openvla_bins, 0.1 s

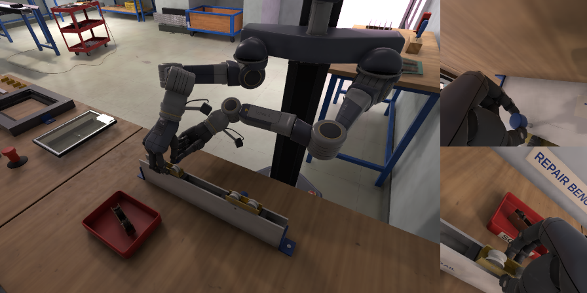R -148 56 664, 3 77 64, -53 55 -64, 18, tips 15 30 124, 24 63 125, 6 63 125, -10 43 56, -22 42 51. L -130 37 723, -55 54 -64, 58 -31 -75, 7, tips 15 -32 124, 16 -63 125, 7 -45 63, -10 -43 56, -22 -42 51. Base. Camera 575, -2 -76 -65

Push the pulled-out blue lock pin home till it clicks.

128 128 128 128 128 128 54 128 127 128 128 129 128 128 129 128 128 128 128 128 128 128 127 129 126 128 128 128 0 128 128 128 128 128 128 128 128 128 128 128 128 128 128 128 128 128 128
